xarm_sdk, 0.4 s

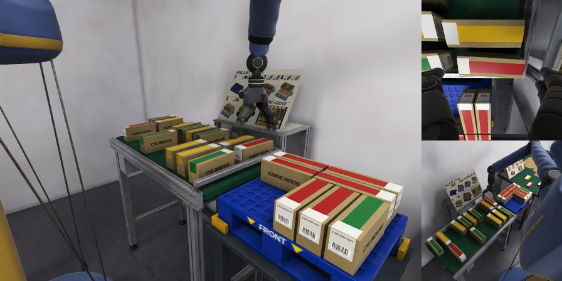R 544 -671 128, 0 0 -100, 87 -49 0, 152, tips 0 -107 166, 15 106 168, -15 106 168. Base. Camera -343 -879 372, 87 39 -30, 41 -91 -2
arm.set_servo_cartesian([544.5, -671.0, 128.2, 179.9, -0.1, 60.6])
arm.set_gripper_position(850)
arm.move_thumb(0.0, -107.2, 166.5)
arm.move_index(15.2, 106.0, 168.1)
arm.move_middle(-15.2, 106.0, 168.0)
base.move(0.0, 0.0, 0.0)

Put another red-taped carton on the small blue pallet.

arm.set_servo_cartesian([542.4, -671.0, 105.1, 180.0, -0.1, 60.6])
arm.move_thumb(0.0, -106.7, 166.2)
arm.move_index(15.2, 106.0, 168.2)
arm.move_middle(-15.2, 105.4, 168.1)
